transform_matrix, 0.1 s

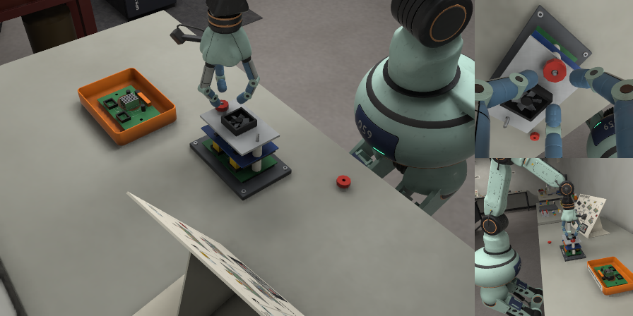R 399 -65 138, 1 0 -100, -95 -30 -1, 39, tips 0 -27 146, 24 13 146, -25 14 147. Base. Camera 751 629 732, -34 -63 -70, -88 48 0
matrix: 0.298 -0.954 0.008 0.399 -0.954 -0.298 -0.002 -0.065 0.005 -0.007 -1.000 0.138; gripper: 0.039; thumb: 0.000 -0.027 0.146; index: 0.024 0.013 0.146; middle: -0.025 0.014 0.147
base: 0.000 0.000 0.000

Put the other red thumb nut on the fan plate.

matrix: 0.613 -0.790 0.008 0.383 -0.790 -0.613 -0.004 -0.042 0.009 -0.004 -1.000 0.144; index: 0.025 0.013 0.146; middle: -0.024 0.014 0.146
